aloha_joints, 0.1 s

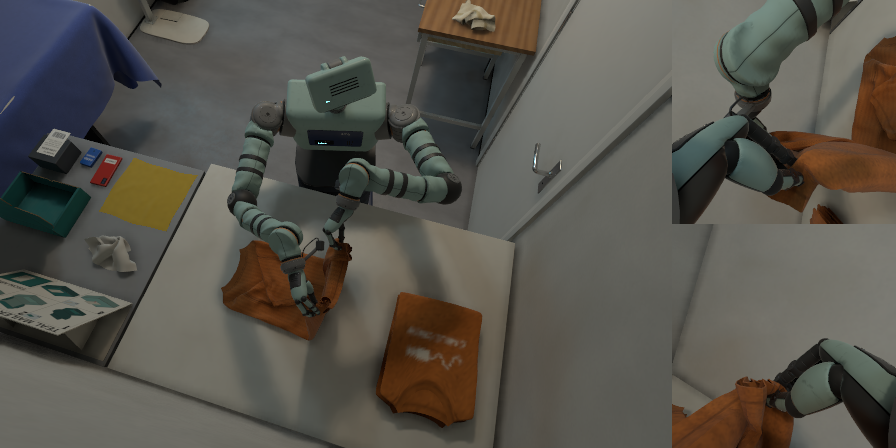R joints 88 30 -29 76 46 -67 79, 753 -30 302, 50 49 -71, 85 -13 51, 0, tips 13 30 105, 18 43 106, 3 42 106. L joints 107 47 -51 108 89 -105 63, 567 21 302, 46 20 -87, -69 69 -21, 2, tips 12 -27 105, 18 -42 105, 1 -42 106. Torso joints 152. Base. Camera 972 23 1315, -42 -1 -91, -4 100 1
[1.859, 0.817, -0.896, 1.882, 1.551, -1.828, 1.092, 0.02, 0.012, -0.027, 0.105, 0.018, -0.042, 0.105, 0.001, -0.042, 0.106, 1.532, 0.532, -0.508, 1.330, 0.811, -1.173, 1.376, 0.00, 0.013, 0.030, 0.105, 0.018, 0.043, 0.106, 0.003, 0.042, 0.106, 0.152, 0.000, 0.000, 0.000]

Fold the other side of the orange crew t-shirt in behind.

[1.828, 0.906, -0.874, 1.919, 1.586, -1.829, 1.075, 0.00, 0.016, -0.054, 0.094, 0.015, -0.025, 0.097, 0.004, -0.032, 0.101, 1.587, 0.448, -0.540, 1.233, 0.769, -1.116, 1.366, 0.00, 0.015, 0.054, 0.094, 0.016, 0.025, 0.097, 0.004, 0.034, 0.101, 0.152, -0.003, -0.013, -0.034]
